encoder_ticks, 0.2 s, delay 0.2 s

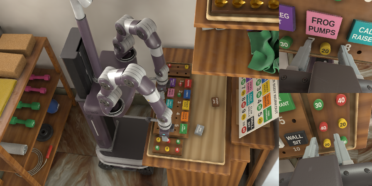R joints 17 13 32 112 0 24 -17, 356 -280 875, -1 1 -100, 0 -100 -1, 36. L joints -32 17 39 112 1 12 31, 299 36 823, -1 0 -100, 0 -100 0, 60. Torso joints 669. Base. Camera 514 -1093 2443, -18 56 -81, 98 17 -10
2243,2198,2410,3321,2053,2316,1851,36,1680,2237,2495,3327,2063,2189,2401,60,669,0,0,2048

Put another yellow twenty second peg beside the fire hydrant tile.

2261,2212,2408,3307,2053,2318,1833,36,1682,2215,2483,3339,2061,2210,2401,60,669,0,0,2048
